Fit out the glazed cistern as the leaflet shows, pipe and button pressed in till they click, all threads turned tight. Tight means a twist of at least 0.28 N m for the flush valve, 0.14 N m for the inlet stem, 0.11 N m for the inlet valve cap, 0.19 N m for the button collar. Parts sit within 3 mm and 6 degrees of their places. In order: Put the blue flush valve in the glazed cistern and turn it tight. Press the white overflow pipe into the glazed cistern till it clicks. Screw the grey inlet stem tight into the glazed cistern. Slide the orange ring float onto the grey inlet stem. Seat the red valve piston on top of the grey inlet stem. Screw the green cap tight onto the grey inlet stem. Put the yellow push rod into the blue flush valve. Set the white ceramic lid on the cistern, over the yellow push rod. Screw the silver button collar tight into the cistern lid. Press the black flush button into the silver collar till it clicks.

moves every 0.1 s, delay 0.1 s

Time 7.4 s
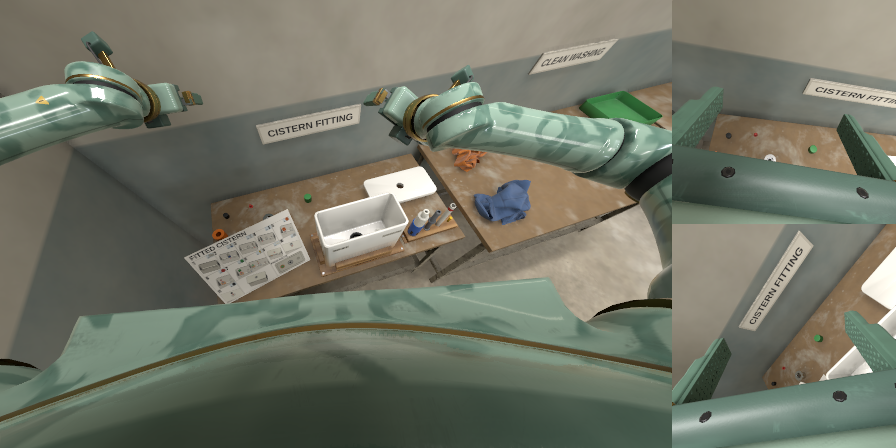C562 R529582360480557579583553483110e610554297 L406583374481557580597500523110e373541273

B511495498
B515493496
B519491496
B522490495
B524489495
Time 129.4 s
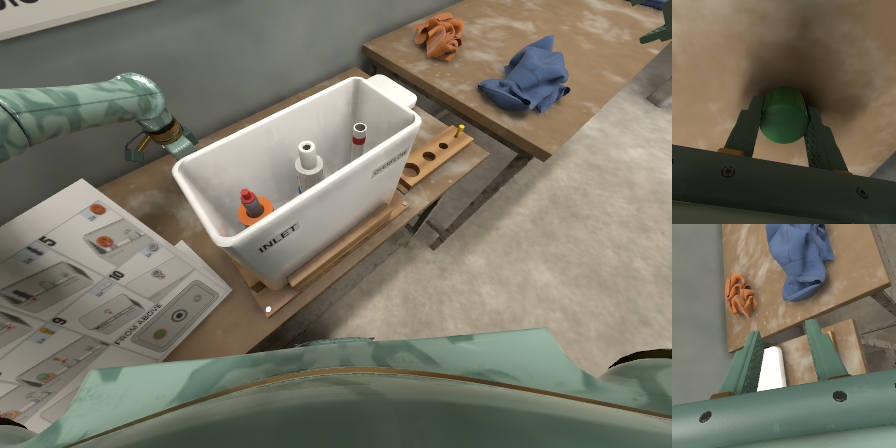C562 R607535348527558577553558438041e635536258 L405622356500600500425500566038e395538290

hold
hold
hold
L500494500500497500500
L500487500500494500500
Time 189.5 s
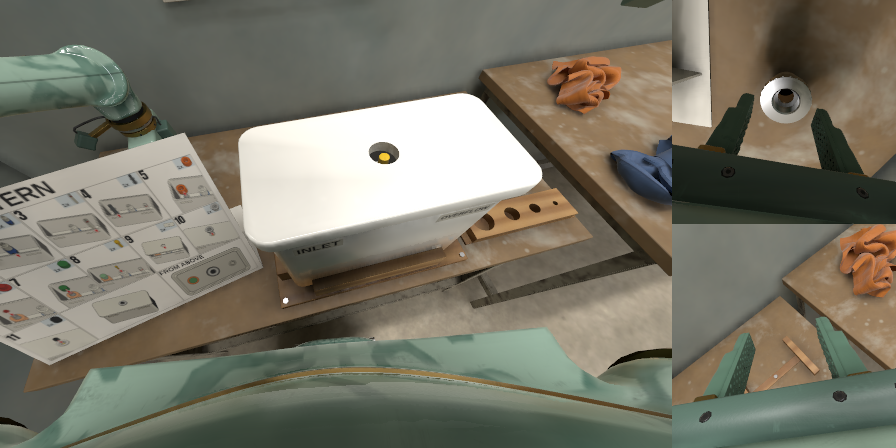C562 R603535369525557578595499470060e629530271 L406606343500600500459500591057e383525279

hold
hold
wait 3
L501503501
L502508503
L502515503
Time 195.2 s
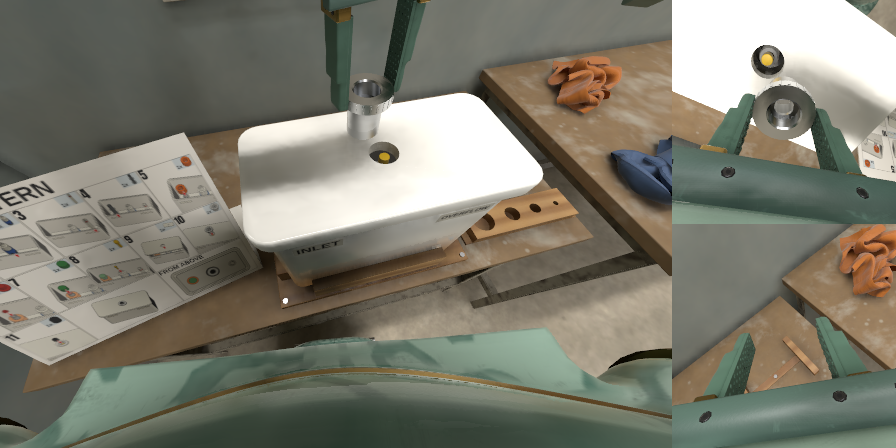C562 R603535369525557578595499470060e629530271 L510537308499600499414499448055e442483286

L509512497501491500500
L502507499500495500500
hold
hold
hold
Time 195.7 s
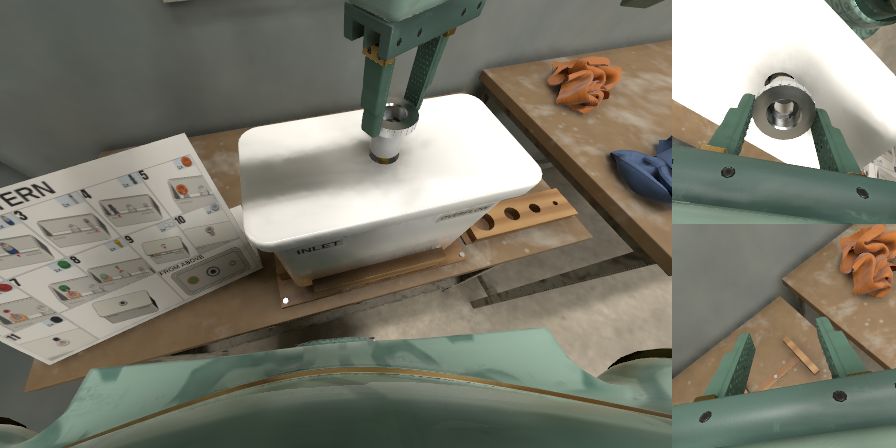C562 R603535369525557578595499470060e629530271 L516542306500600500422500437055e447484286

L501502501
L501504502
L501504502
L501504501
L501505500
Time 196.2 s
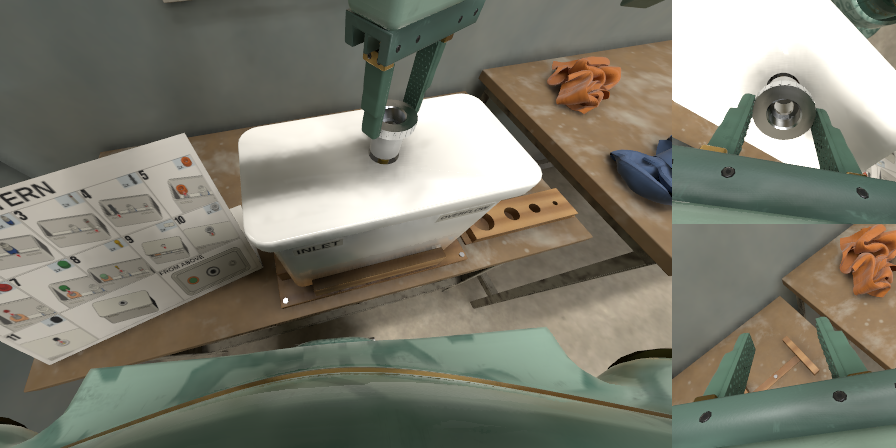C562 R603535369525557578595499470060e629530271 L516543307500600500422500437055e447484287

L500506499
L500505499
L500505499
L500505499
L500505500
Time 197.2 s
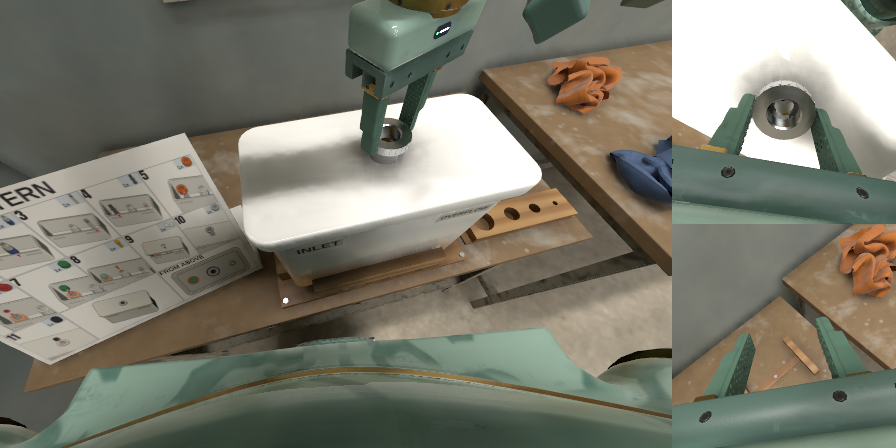C562 R603535369525557578595499470060e629530271 L517550307500600500422500437055e447487289

L500506500
L500505499
L500504499
L500504500
L500504500
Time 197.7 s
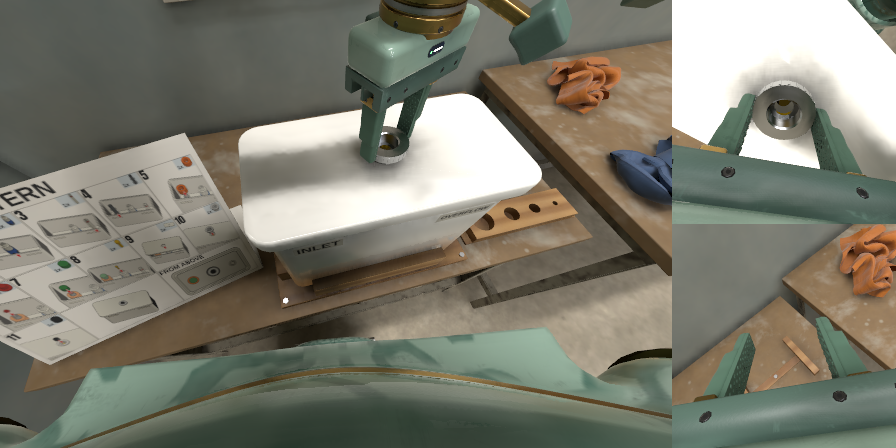C562 R603535369525557578595499470060e629530271 L517553307500600500422500437055e447488290

L499504499
L499505499
L500500500
hold
hold
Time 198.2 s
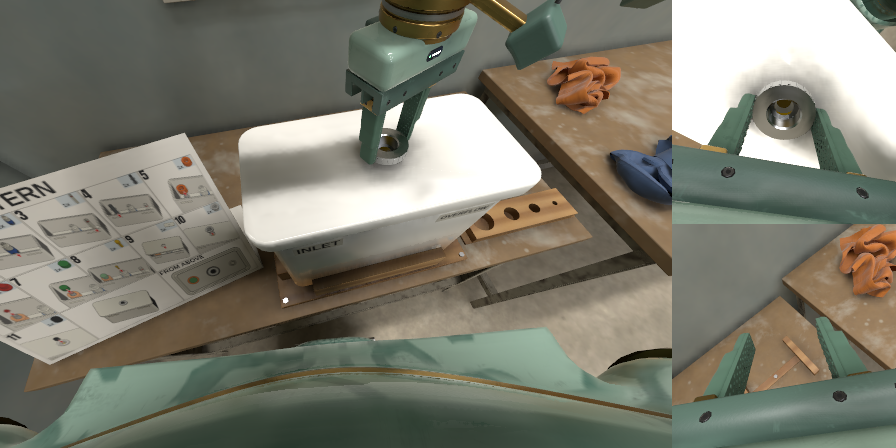C562 R603535369525557578595499470060e629530271 L517553307499600500422499437055e447489290

L499500499
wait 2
L499501499500505500500
L499502500500514500500
L499502500500530500500
L499502499500545500500
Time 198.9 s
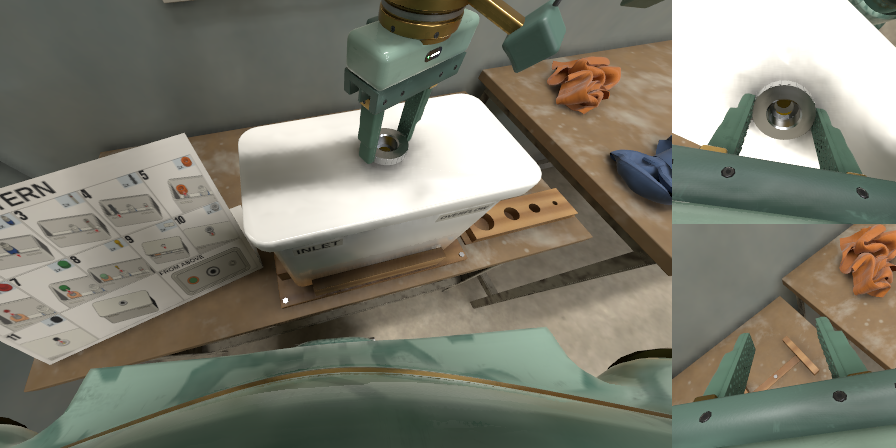C562 R603535369525557578595499470060e629530271 L517553307500600500417499444055e447490291

L499502499500553500500
L499502499500553500500
L499502499499554500500
L499502500499554500500
L499501499499554500500e501528511
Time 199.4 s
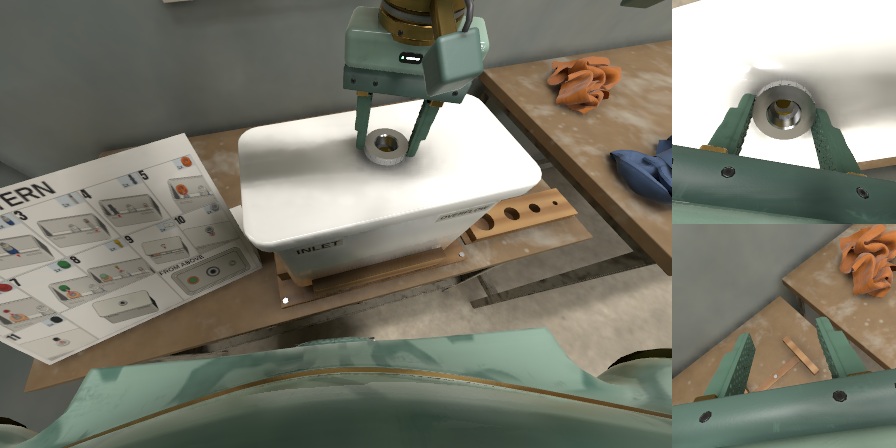C562 R603535369525557578595499470060e629530271 L517553307500600500405500531055e445501297

L499501499500553500500
L498501500500554500500
L498501500499553500500e503527507
L498501500499553500500
L498501500500553500500
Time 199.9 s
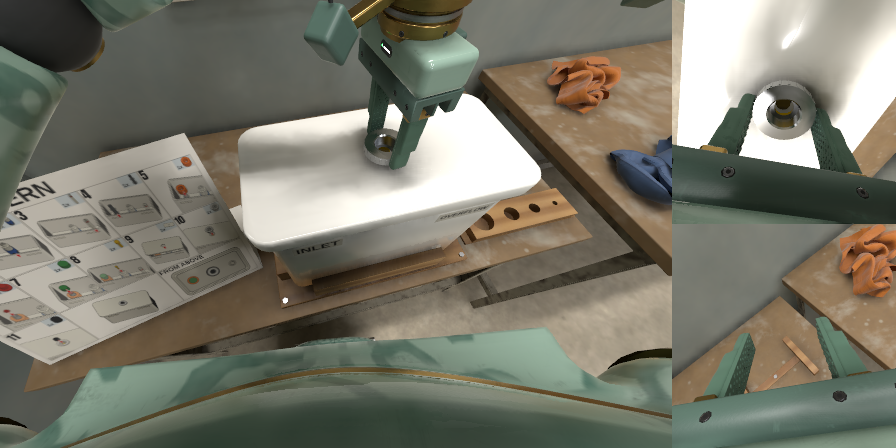C562 R603535369525557578595499470060e629530271 L517554307500600500473500596055e446514302

L498501500500553500500e502511502
L498501500499554501500e502505501
L498501500500554501500e500501500
L498501500500554501500e500500500
L498501500500553501500e500500500
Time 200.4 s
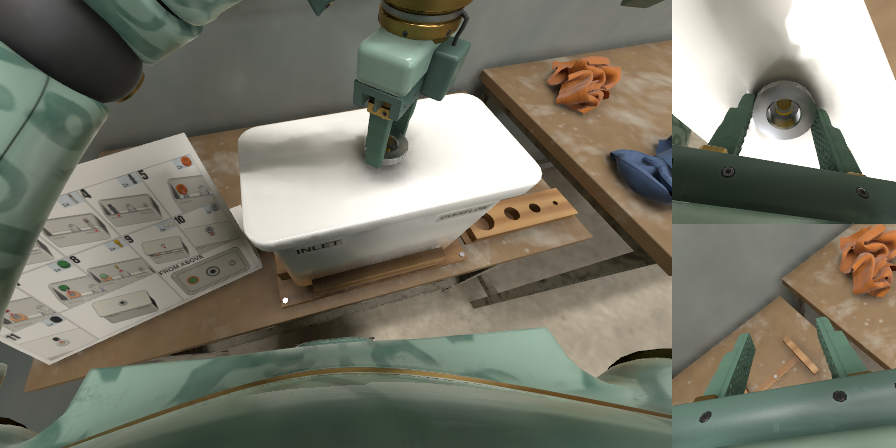C562 R603535369525557578595499470060e629530271 L517553307500600500565500576055e448520303

L498501501500553501500e500500500
L498501501500553501500e500500500
L498500501500554501500e500500500
L498500501500554501500e501499500
L498500501500553501500e499496499
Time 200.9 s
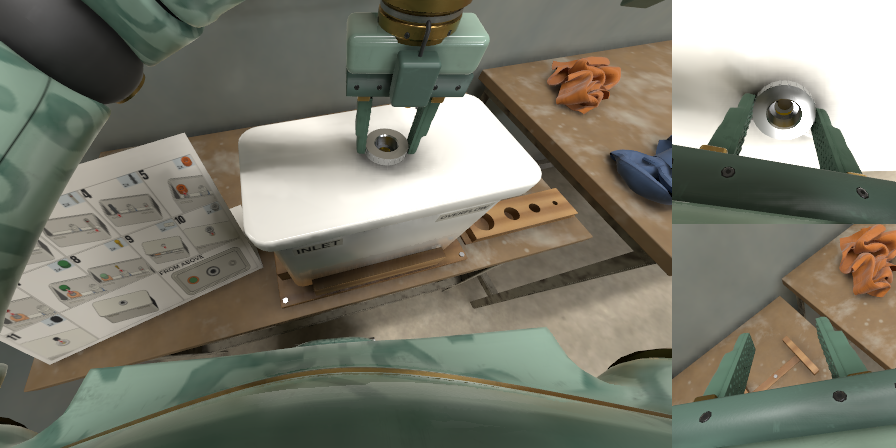C562 R603535369525557578595499470060e629530271 L517553307500600499599500488055e448520303

L498500501501554501500e499496499
L499500501501553501500e501500500
L499500501501553501500e501500500
L499500501501554501500e500500500
L499500500501553501500e500500500
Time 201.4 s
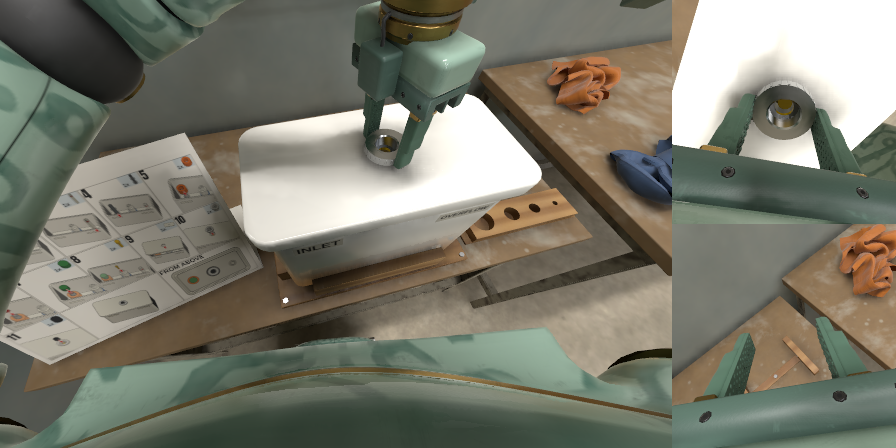C562 R603535369525557578595499470060e629530271 L517554307500600499545499411055e448520303

L499500501501553501500e500501500
L499500500501553500500
L499500500501553500500
L499500500501553500500
L499499500501550500500
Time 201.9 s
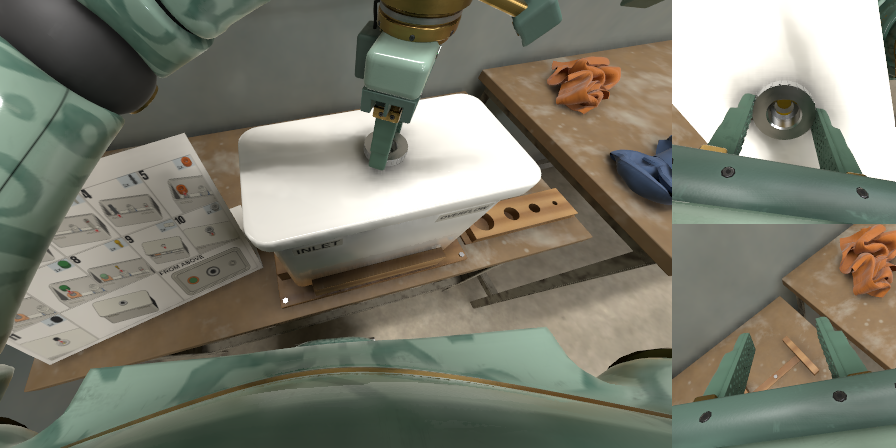C562 R603535369525557578595499470060e629530271 L517554307500600499451499413055e449524303

L499499500500531500500
L499499500500511499500
hold
hold
L499499500501494500511
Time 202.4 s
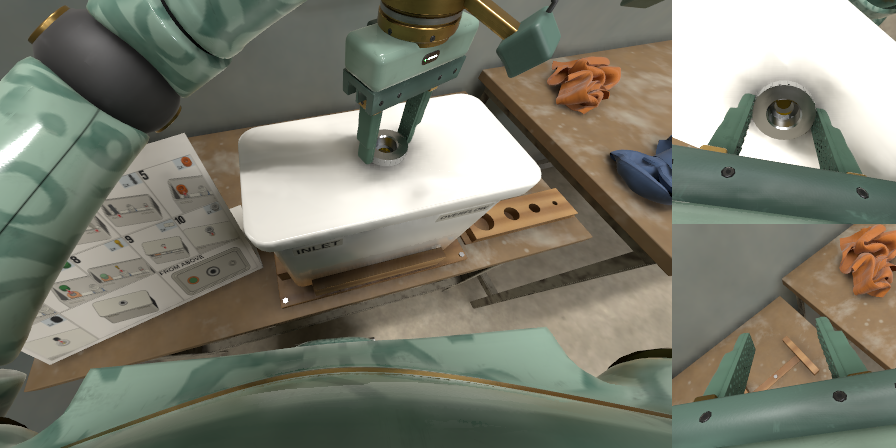C562 R603535369525557578595499470060e629530271 L517554307500600499416499446055e451528303

L499498500501485500500
L500498499500469500500
L500499499500454499500
L500500499500448499500
L500499499500447500500
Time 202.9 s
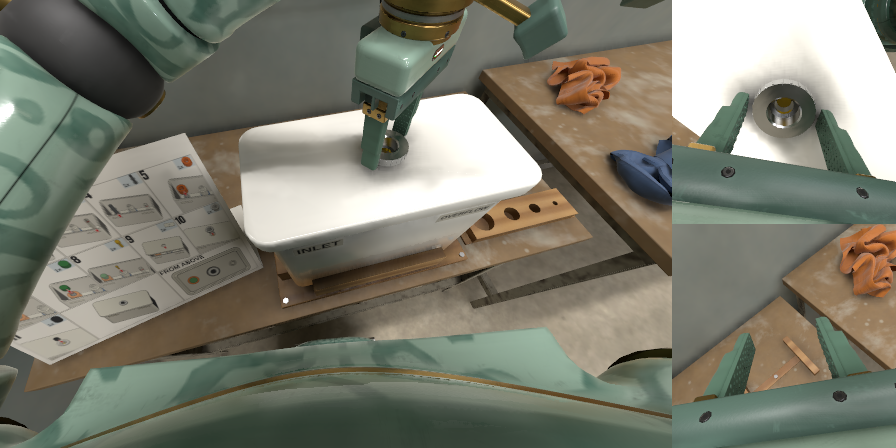C562 R603535369525557578595499470060e629530271 L517554307499600500447500415066e449523303

L500499499500446500500
L500499500500446500500e496480496
L499499500501447500500
L500499499501446500500
L500499499500447499500
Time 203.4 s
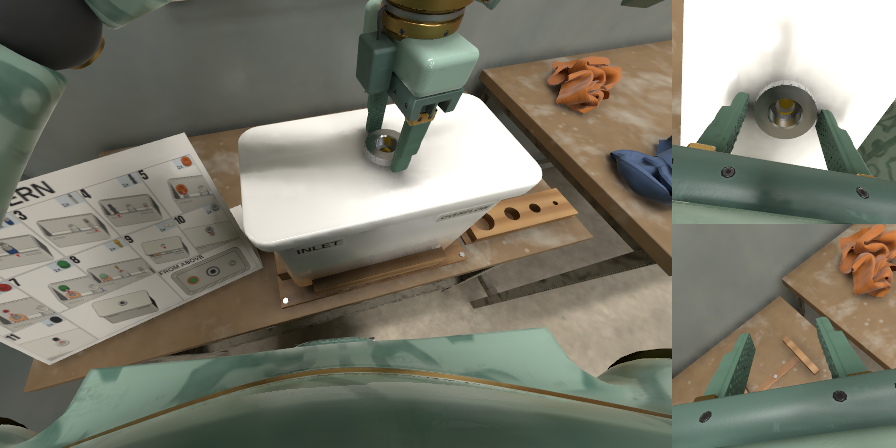C562 R603535369525557578595499470060e629530271 L517553307499600500543500410066e446511301

L500499499500447499500
L500500499500448500500
L500500499500446500500
L500499499500447500500e502473486
L499499499500446500500
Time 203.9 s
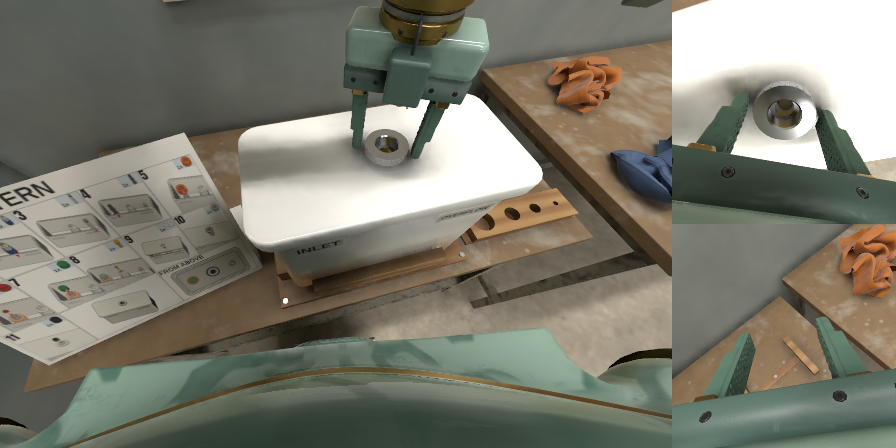C562 R603535369525557578595499470060e629530271 L517553307499600499599501487066e446498296

L500499499500446500500
L500500499500447500500
L500499500500447500500e501492494
L500499500500447500500e500499499
L500500500500446500500e500501501
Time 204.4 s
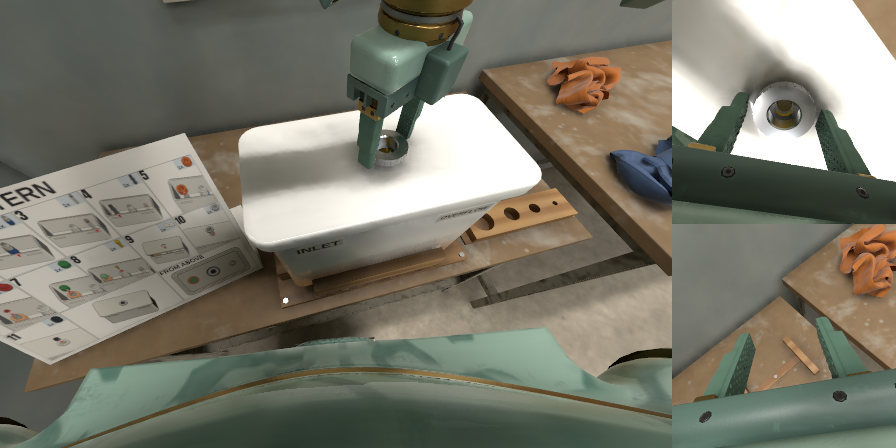C562 R603535369525557578595499470060e629530271 L517553307500600499565501576066e447488289

L500499499500446500500e500500500
L500499498500446500500e499500500
L499500499500447500500e500500500
L499500500500446500500e500501501
L500500500500446500500e500501501
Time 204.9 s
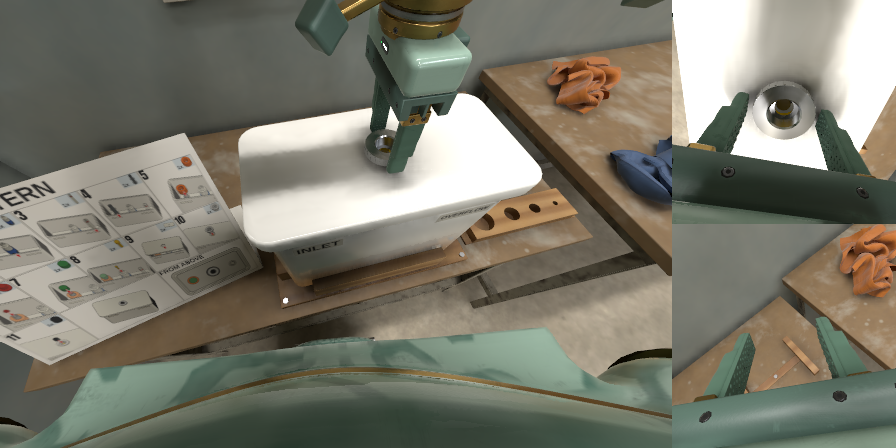C562 R603535369525557578595499470060e629530271 L517553307500600499471501596066e447487289

L500499500500447500500e500500500
L500499499500447500500e500500500
L500499499500446500500e500500500
L500500499500446500500e500500500
L500500500500447500500e500500500
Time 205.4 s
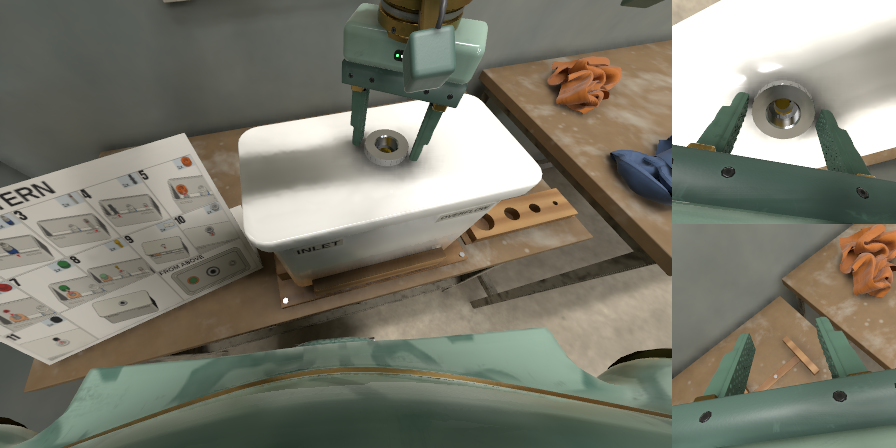C562 R603535369525557578595499470060e629530271 L517553307500600500404500527066e447488289

L500500500500446500500e500500500
L499499499500446500500e502495496
L499500499500446500500
L500499499501446500500
L500499499501450500460
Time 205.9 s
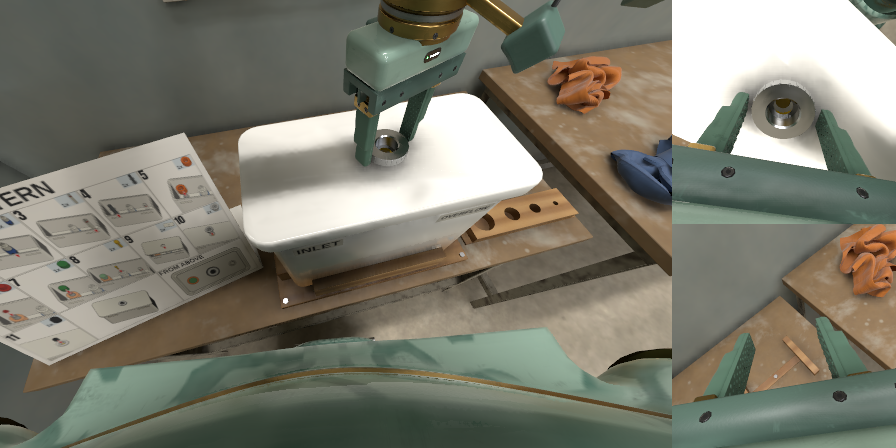C562 R603535369525557578595499470060e630530271 L517553307500600500425500434066e448485287

L500500499500475500460
L500501500500503500490
L500501499500529500490
L500501499500546500490
L500501499499553500500
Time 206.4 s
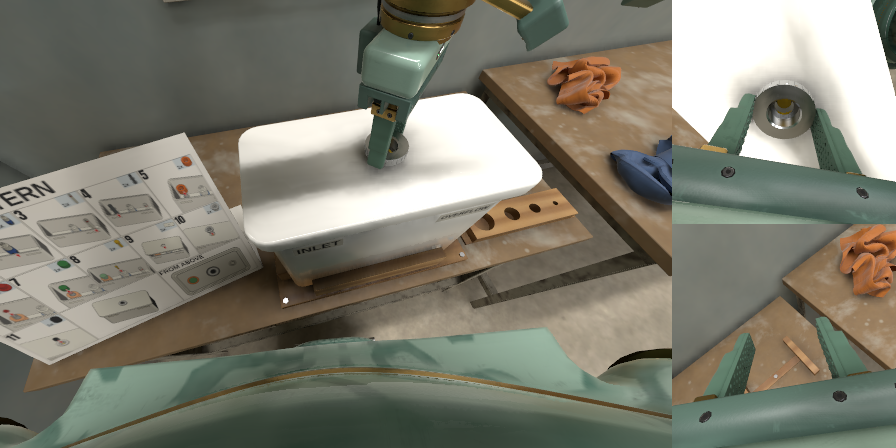C562 R603535369525557578595499470060e629530271 L517553307499600500444500417054e450482284

L499501499499556500500
L499501499499556500500
L499501499499555500500
L499501499499555500500
L499501499500555500500
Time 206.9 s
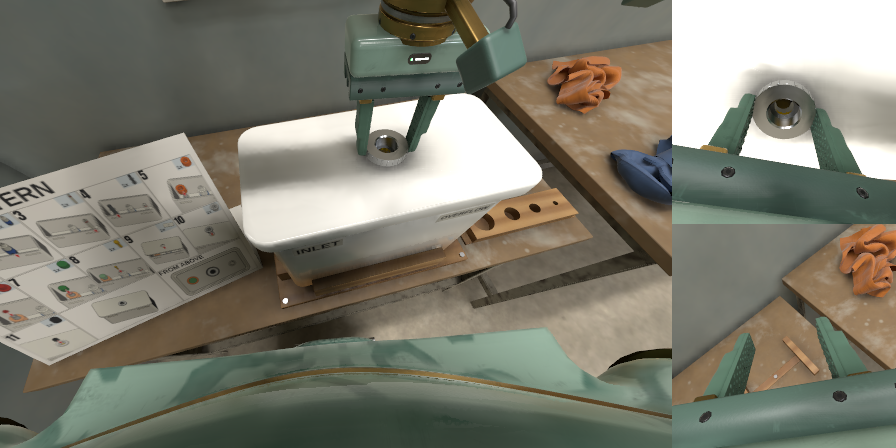C562 R603535369525557578595499470060e629530271 L517553307500600500400500500054e445494293

L499501499500555501500
L499501499500555501500
L499501499500556501500
L499501500500555501500e503527509
L498501500500554500500
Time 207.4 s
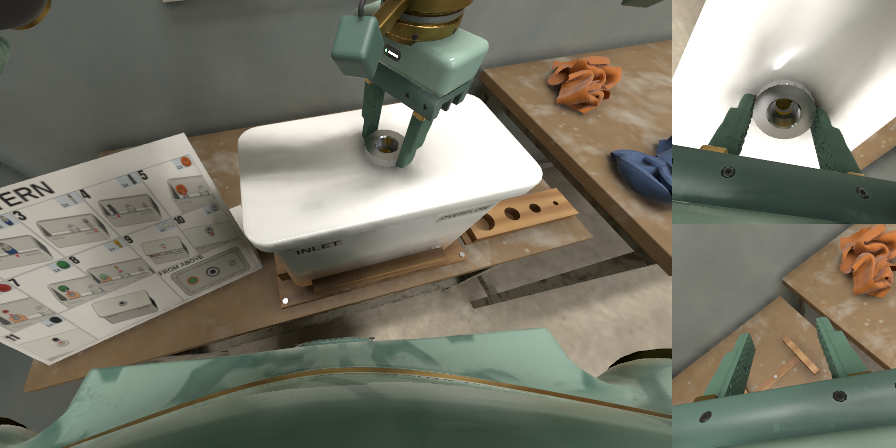C562 R603535369525557578595499470060e629530271 L517553307500600500447501585054e445506299

L498501500500555500500e504528507
L499501500500555500500
L499501500500555500500
L499501500500555500500e503511502
L498501500500555500500e500503501
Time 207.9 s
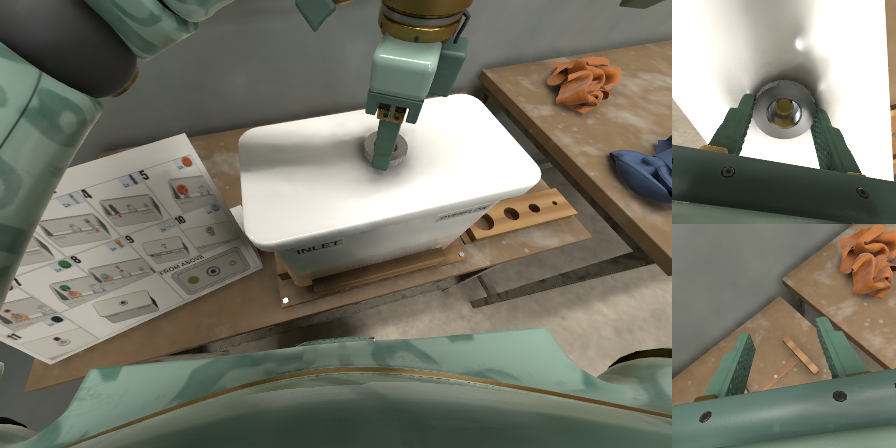C562 R603535369525557578595499470060e629530271 L517554307500600499542501591054e448520303

L498501500500555500500e499499500
L499501500500555500500e500500500
L499501501500555500500e500501500
L499501501500555500500e500501500
L499501501500555500500e499501500
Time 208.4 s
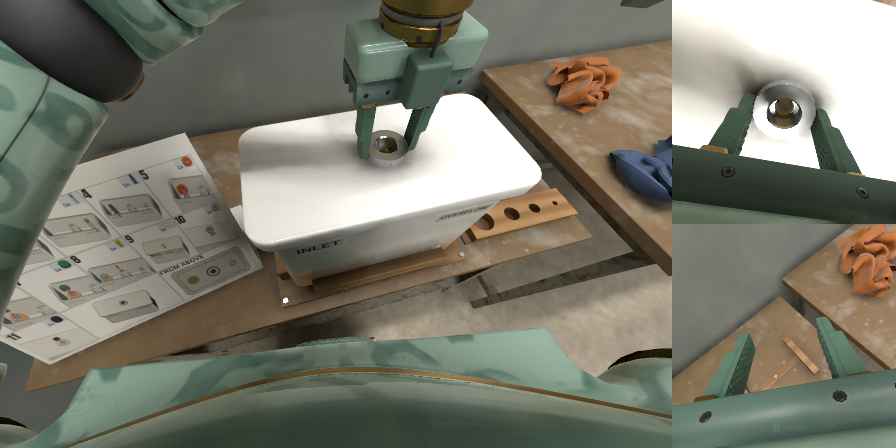C562 R603535369525557578595499470060e629530271 L517554307500600499599500513054e448520303

L499501501500555500500e499500500
L499501501501555500500e499500500
L499501501501554500500e501503501
L499501501500554500500e500503501
L499501501500555500500e499501500
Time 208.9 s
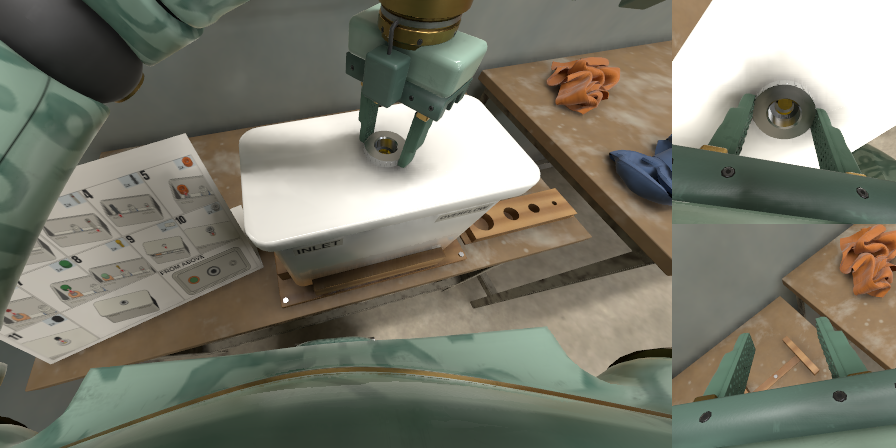C562 R603535369525557578595499470060e629530271 L517554307500600500565500424054e448520303

L499501500500554500500e500502500
L499501500500554500500e501505501
L499501500500555500500
L499501500500555500500
L500501500500554500500
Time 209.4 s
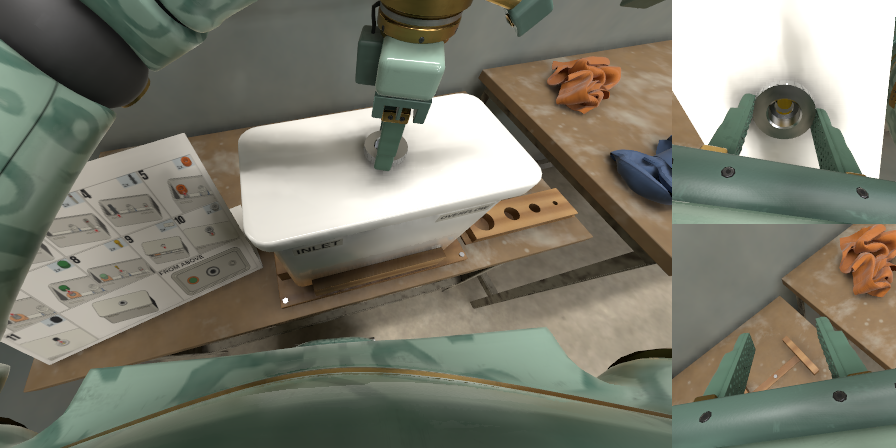C562 R603535369525557578595499470060e629530271 L517554307500600500470500405054e448522303

L500501500500550500500e505513500
L499501500500532500500
L499500500500513500500
hold
hold
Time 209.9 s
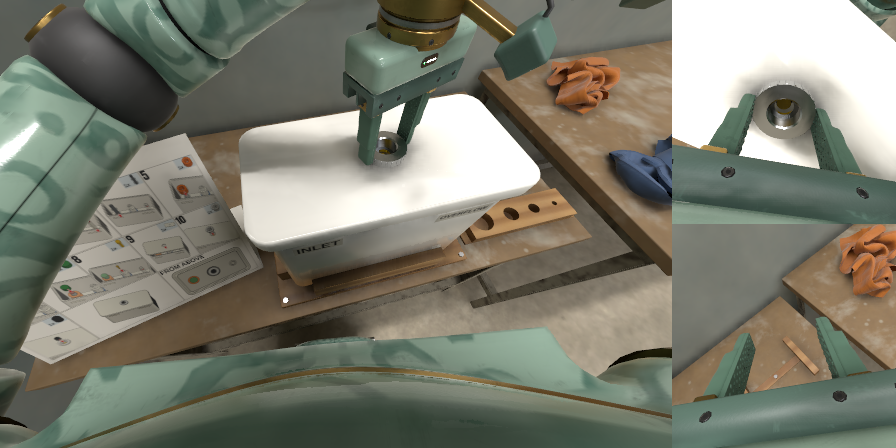C562 R603535369525557578595499470060e629530271 L517554307500600500416500445054e450528303

L499500500500494500511
L500499500500485500500
L500499499500469500500
L500499499500454500500
L499499499500447500500
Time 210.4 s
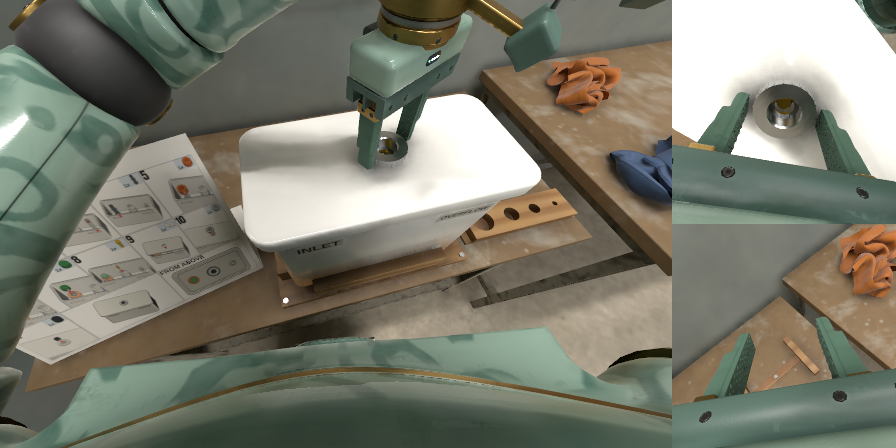C562 R603535369525557578595499470060e629530271 L517554307500600500432500427065e450525303

L499499500501445500500
L500499499501445500500
L500499499500445500500
L500499499500446499500
L500499499500446499500
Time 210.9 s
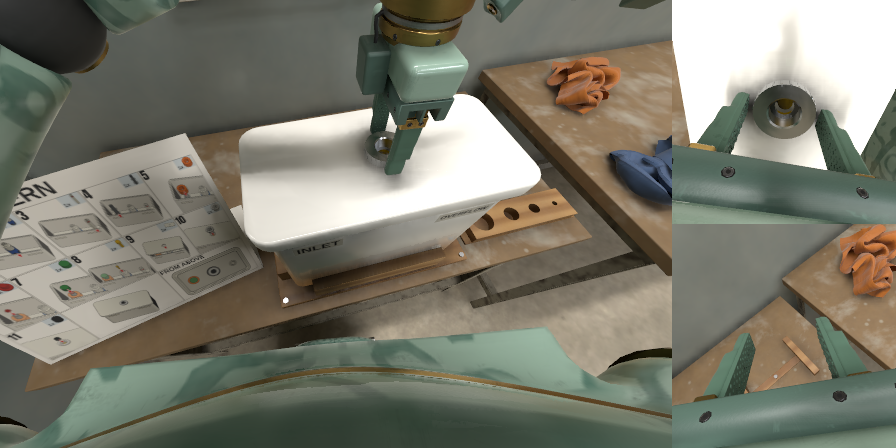C562 R603535369525557578595499470060e629530271 L517554307499600500527500404065e446512301

L500499499500446500500
L500499500500445500500
L500500500500445500500
L499499499500446500500
L500499499500446500500
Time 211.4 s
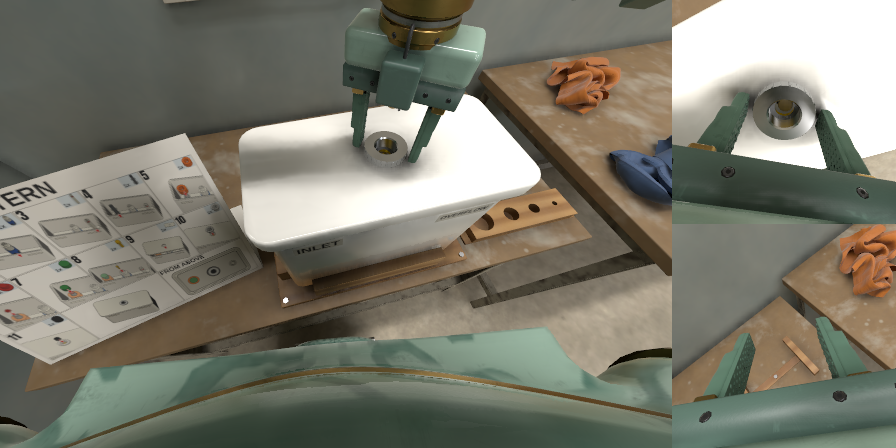C562 R603535369525557578595499470060e629530271 L517554307499600499596501473065e446499296

L500499499500445500500
L500500499501445500500
L500500499501445500500e504486490
L500499499500445500500e501495496
L499499500500445500500e500500500
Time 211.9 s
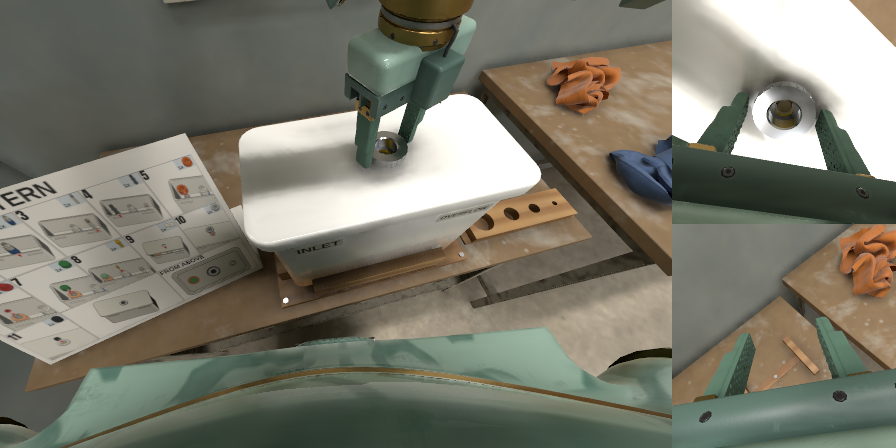C562 R603535369525557578595499470060e629530271 L517554307500600500574500568065e448488290

L499499500500445500500e500500500
L500500499500445500500e500500500
L500500499500445500500e499504503
L500500499500446500500e500500500
L500500500500445500500e501496497
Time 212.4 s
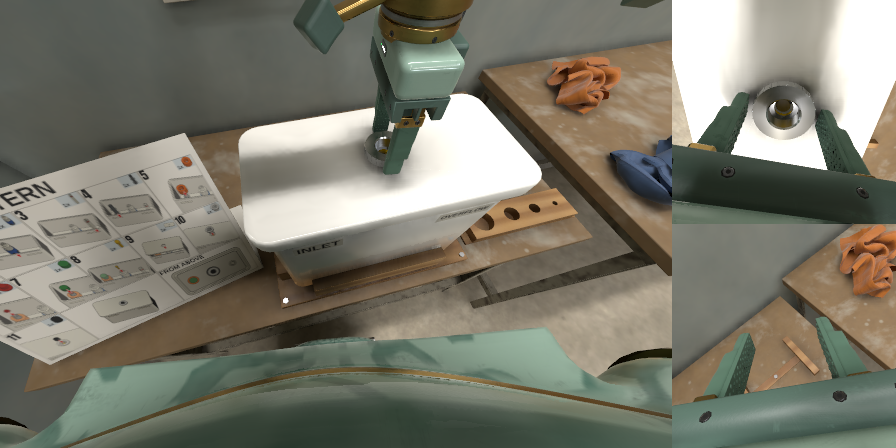C562 R603535369525557578595499470060e629530271 L517554307500600499481501598065e447488290

L500499500500445500500e501497498
L500499499500444500500e499500500
L500499499500445500500e499500500
L500499499500446500500e498503502
L500499499501446500500e499503502
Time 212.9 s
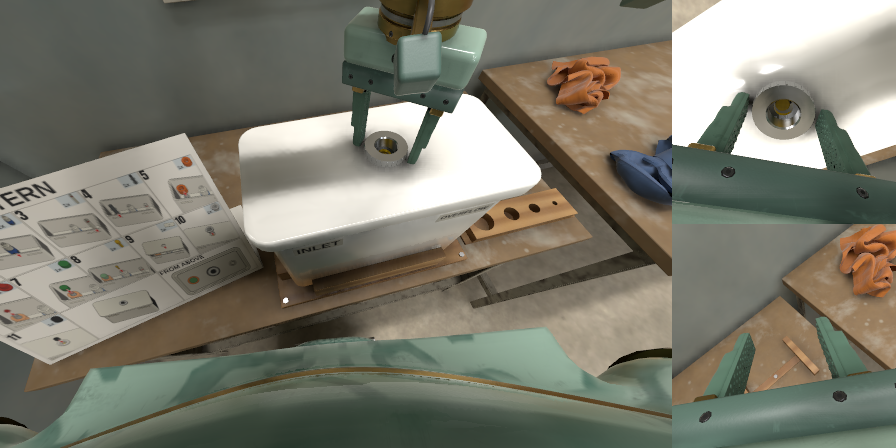C562 R603535369525557578595499470060e629530271 L517554307500600499406500534065e448487289

L499500500501445500500e499501501
L500500500500444500500e502495496
L500500499500444500500
L500500499500450500486
hold
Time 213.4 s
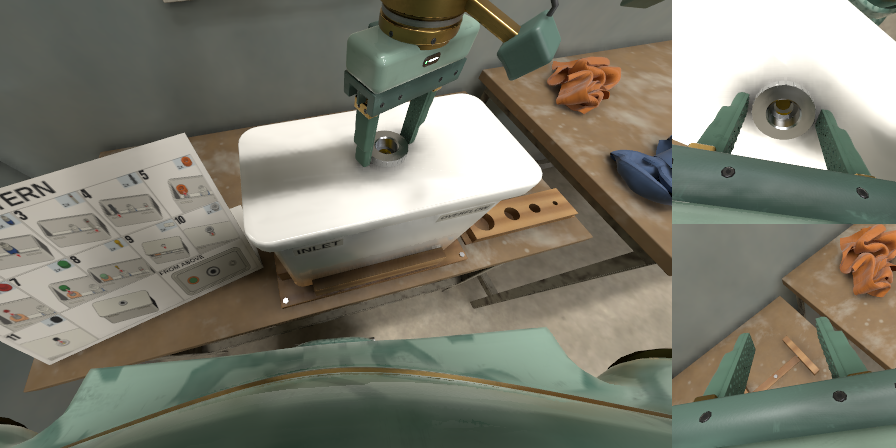C562 R603535369525557578595499470060e630530271 L517554307499600500422499437065e449485287

L500500499500502500500
L500500499500529500500
L500500499500547500500
L499500499500555500500
L499500499500557499500
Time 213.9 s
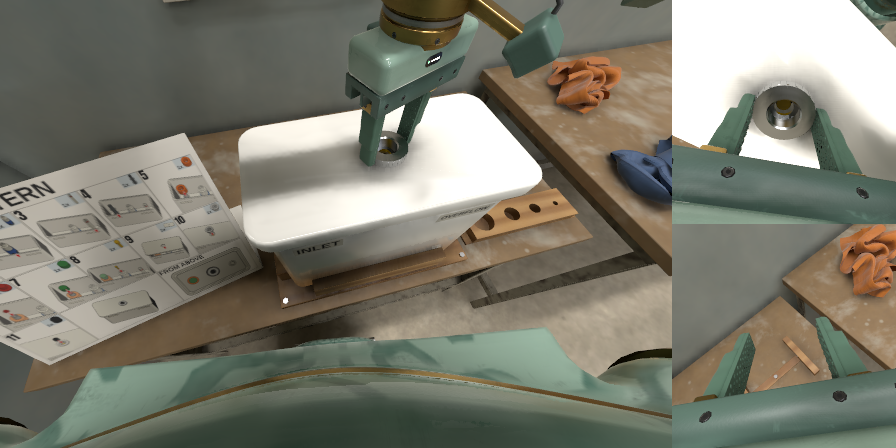C562 R603535369525557578595499470060e629530271 L517554307499600500414499448055e448486288

L500500499499556500500
L500500500499556500500
L500500499499555500500
L499500499500555500500
L499500500500555499500
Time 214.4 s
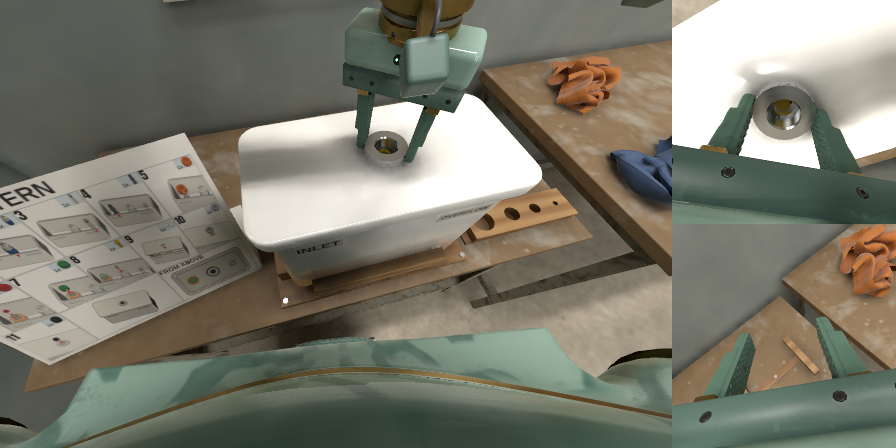C562 R603535369525557578595499470060e629530271 L517554307500600500413500548055e445500297

L499500500499556500500
L499500499499556500500e503528509
L499500499500555500500
L499500500500556500500
L499500500500555501500e508526505
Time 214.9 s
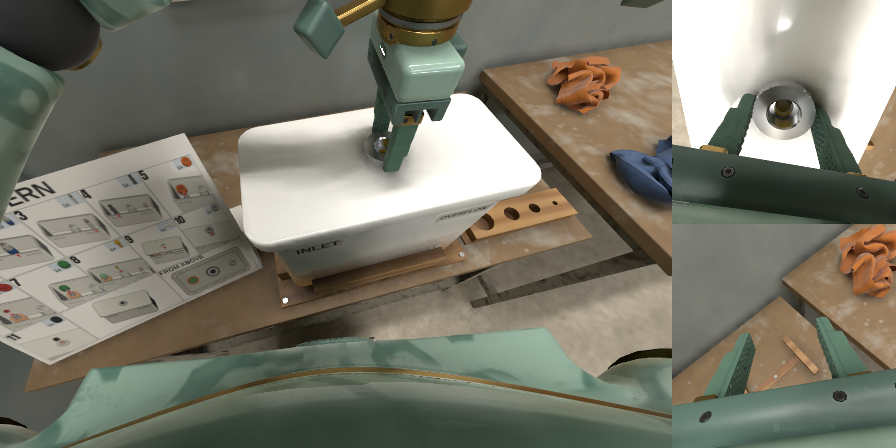C562 R603535369525557578595499470060e629530271 L517554307500600500497500600055e446514301

L499500500500555500500e506518503
L499500500499555500500e503506501
L499500500500555501500e502500500
L499500500500555501500e502499500
L499500500500555501500e499497499
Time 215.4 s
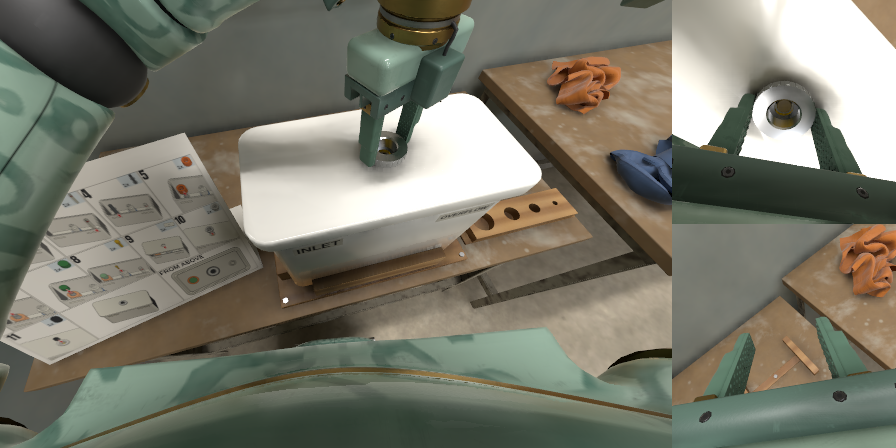C562 R603535369525557578595499470060e629530271 L517554307500600499584500554055e448521303

L499500500500555501500e499497499
L499500500500556501500e500496499
L499500500500555501500e501499500
L499500500501556500500e500499500
L499500500501555500500e499499500
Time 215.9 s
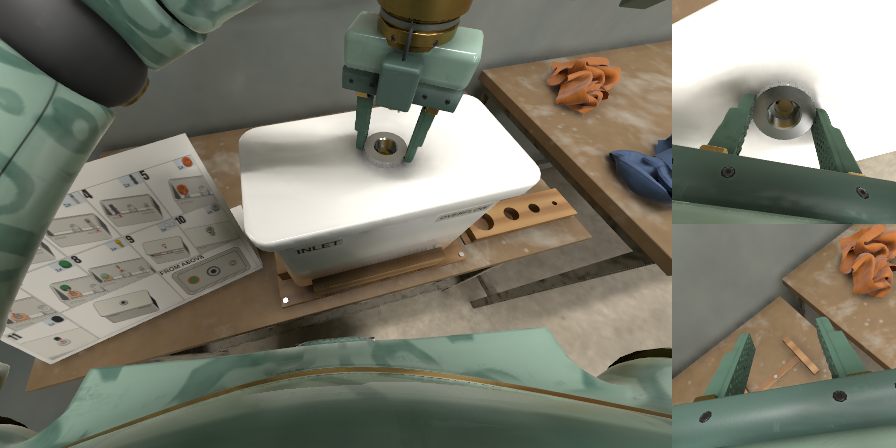C562 R603535369525557578595499470060e629530271 L517555307500600499589500455055e448521303

L499500500501555500500e499498500
L499500500500555501500e500499500
L499500500500555501500e501501500
L499500500501554500500e500500500
L499500500501547500500
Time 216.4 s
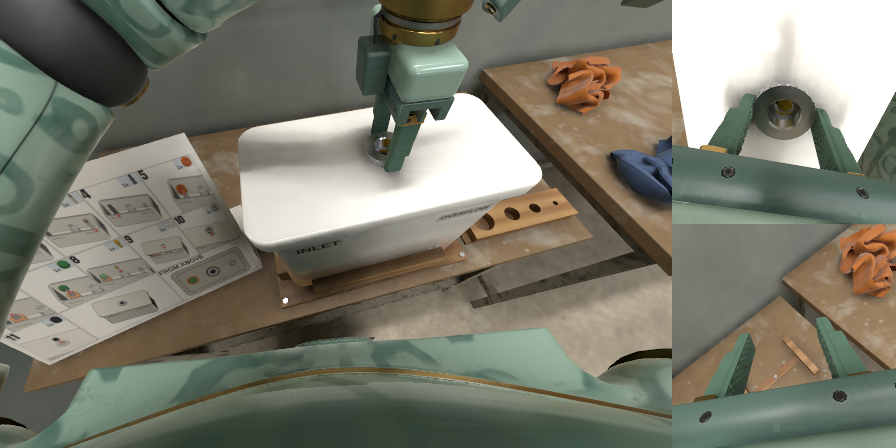C562 R603535369525557578595499470060e629530271 L517554307500600499508499400055e448521303

L499500500500536500500
L500500500500521501500
L500500500501508501500
L500500500501502500500
hold
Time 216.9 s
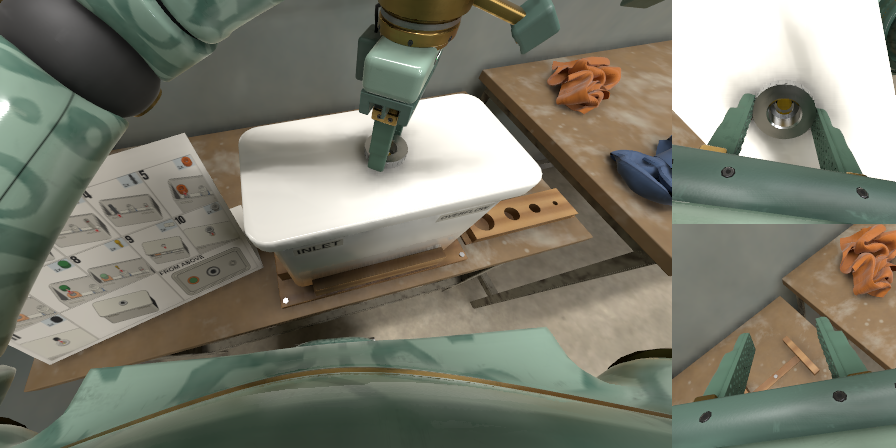C562 R603535369525557578595499470060e629530271 L517555307499600500455499410055e449524303

L500500500500499500511
L500500499500494500500
L500499499500486500500
L499498499501470500500
L500499499501454500500
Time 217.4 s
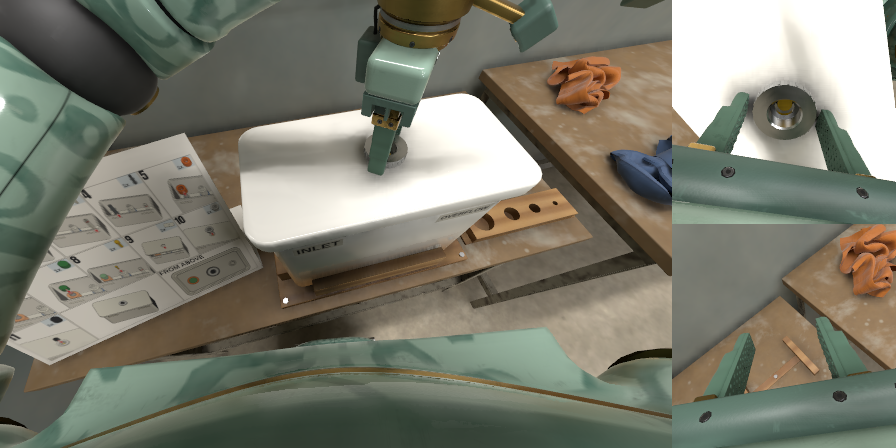C562 R603535369525557578595499470060e629530271 L517555307499600500464499407066e449523303

L500499499500447500500
L500499499500445499500
L500499499500445499500
L500499499500445500500
L500499500500445500500
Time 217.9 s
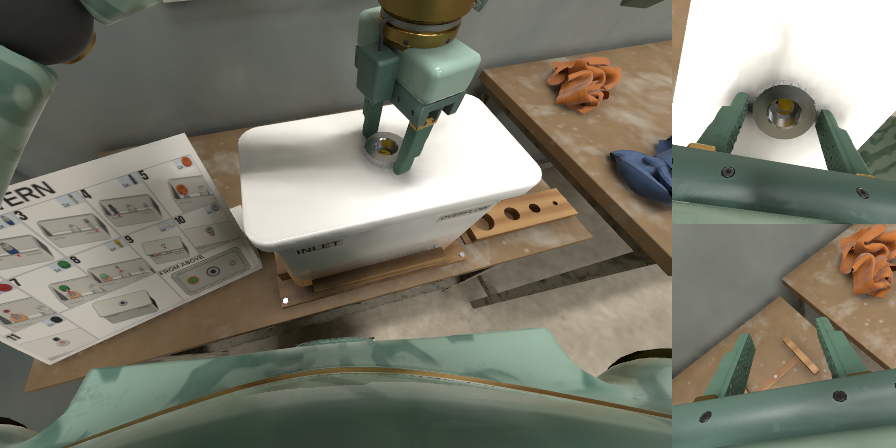C562 R603535369525557578595499470060e629530271 L517555307499600500555500416066e446510300

L500499499500446500500
L499499499500445500500
L499499499500446500500
L500500499500445500500
L500500499500446500500e505475485
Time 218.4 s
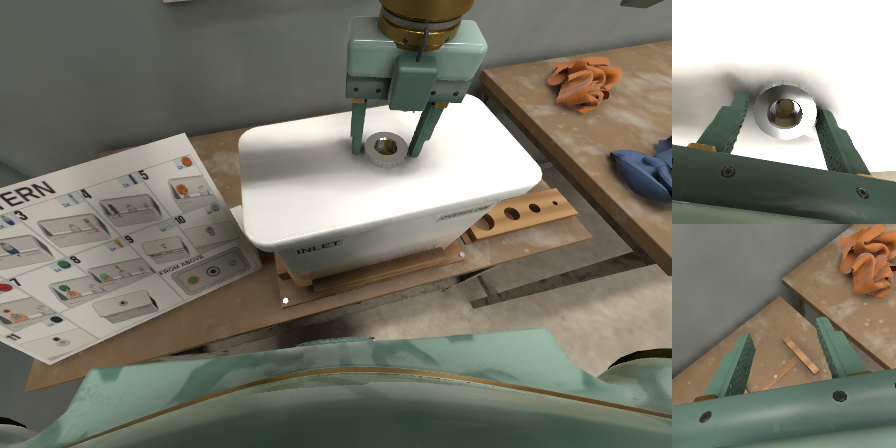C562 R603535369525557578595499470060e629530271 L517554307499600499600501504066e446497295

L500499500501446500500
L500499499501445500500e504487491
L500499499500445500500e501497498
L499500500500445500500e500500500
L500499500500445500500e500500500
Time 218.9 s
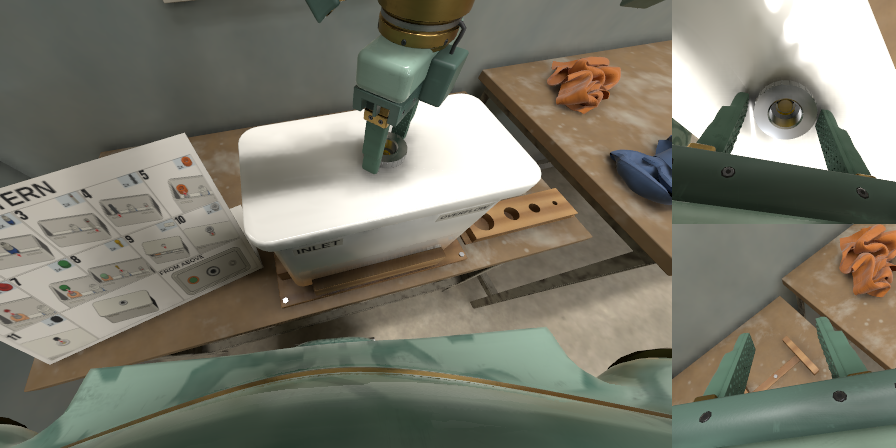C562 R603535369525557578595499470060e629530271 L517555307500600499549501587066e448488290

L500499499500445500500e500500500
L500499499500445500500e500500500
L500500499500446500500e500500500
L500500500500446500500e500500500
L500500500500450500486e500499499
